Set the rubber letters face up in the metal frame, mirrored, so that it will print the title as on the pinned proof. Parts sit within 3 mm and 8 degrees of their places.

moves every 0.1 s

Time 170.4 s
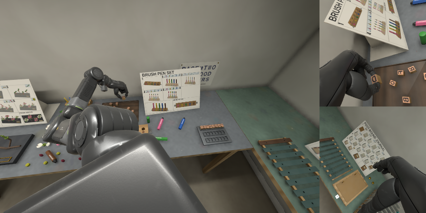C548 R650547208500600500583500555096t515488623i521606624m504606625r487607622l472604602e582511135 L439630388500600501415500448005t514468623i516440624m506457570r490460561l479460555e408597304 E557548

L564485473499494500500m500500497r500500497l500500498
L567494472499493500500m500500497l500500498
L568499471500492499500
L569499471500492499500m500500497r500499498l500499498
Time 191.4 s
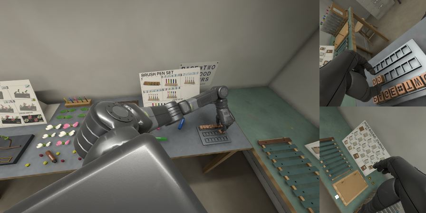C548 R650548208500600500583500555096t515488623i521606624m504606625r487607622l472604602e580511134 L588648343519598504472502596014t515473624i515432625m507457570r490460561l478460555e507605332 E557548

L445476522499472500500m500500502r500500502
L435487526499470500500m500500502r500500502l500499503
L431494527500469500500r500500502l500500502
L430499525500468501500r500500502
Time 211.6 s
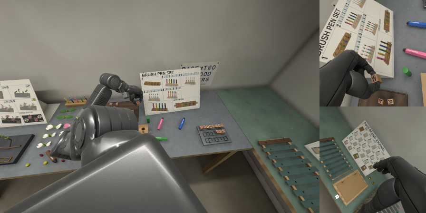C548 R650548208500600500583500555096t515488623i521606624m504606625r487607622l472604602e582511135 L468627371499600500424500435005t515467624i515438625m507455563r490458556l478459551e413607295 E557548

L570499481500490499500
L570499482500489500500e524517522
L570500482500489500500
L570499482500488499500
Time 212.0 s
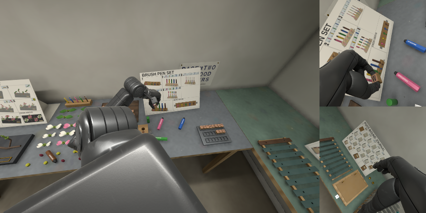C548 R650548208500600500583500555096t515488623i521606624m504606625r487607622l472604602e581511135 L494626363499600500434500425005t515467624i515438625m507455563r490458556l478458551e421613303 E557548

L570499482500487499500
L570500481500487500500
L570500482500487500500e565518532
L570500482500486500500e575519524
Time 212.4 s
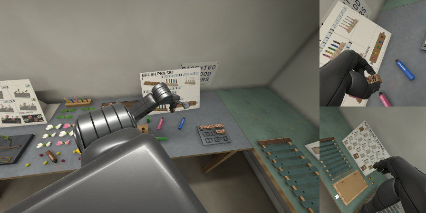C548 R650548208500600500583500555096t515488623i521606624m504606625r487607622l472604602e581511134 L521626356499600501448500414005t515467624i515438625m507455563r490458556l478458551e441619317 E557548

L570500481499486499500
L569499481500486500500
L570499480500485500500
L569500481500484500500
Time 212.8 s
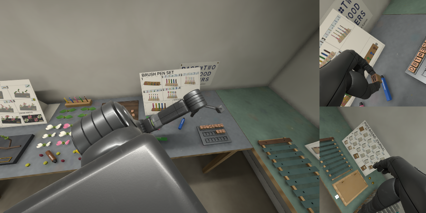C548 R650548208500600500583500555096t515488623i521606624m504606625r487607622l472604602e581511134 L544626350499600500464500407005t515467624i515438625m507455563r490458556l478458551e472624320 E557548

L569502481500484500500
L567506482500484500500
L564517482500483499500
L557531484500483499500
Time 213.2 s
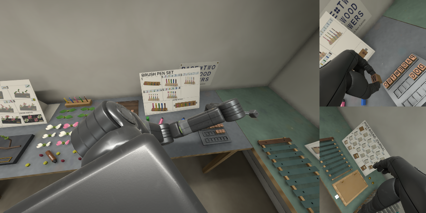C548 R650548208500600500583500555096t515488623i521606624m504606625r487607622l472604602e580511134 L574631342499600500489500401005t515467624i515438625m507455563r490458556l478458551e500622314 E557548

L542546488500483499500
L526553493500483500500e519499478
L511549497500486500500
L504538500500490499500
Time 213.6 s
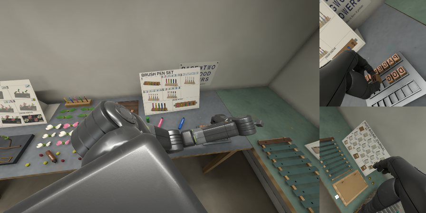C548 R650548208500600500583500555096t515488623i521606624m504606625r487607622l472604602e580511135 L584649339498600500509500400005t515467624i515438625m507455563r490458556l478458551e510620305 E557548

L499521501500495499500
L499508500500498499500
hold
hold
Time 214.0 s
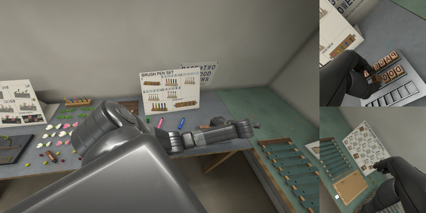C548 R650548208500600500583500555096t515488623i521606624m504606625r487607622l472604602e580511135 L584653339499600500512500401005t515467624i515438625m507455563r490458556l478458551e510621303 E557548

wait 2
L498499501
L497499501
L497499501
hold
